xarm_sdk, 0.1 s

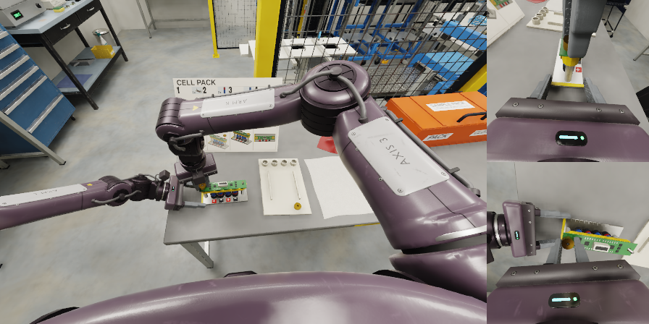R 445 101 96, 0 0 -100, 25 -97 0, 23. L 445 115 17, 1 -89 -45, -100 -1 0, 64. Base. Head -6 53. Camera 130 -4 623, 60 -6 -80, -10 -100 0
right.set_servo_cartesian([444.9, 101.1, 95.7, -179.8, -0.1, 14.7])
right.set_gripper_position(181)
left.set_servo_cartesian([445.2, 114.7, 17.1, 179.6, -63.0, -89.2])
left.set_gripper_position(493)
base.move(0.0, 0.0, 0.0)
head.move(-5.6, 52.7)

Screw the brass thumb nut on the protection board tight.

right.set_servo_cartesian([445.0, 100.3, 96.1, -179.8, 0.0, 14.9])
right.set_gripper_position(282)
left.set_servo_cartesian([445.2, 115.1, 17.1, 179.6, -63.0, -89.1])
left.set_gripper_position(416)
base.move(0.1, 0.1, 0.0)
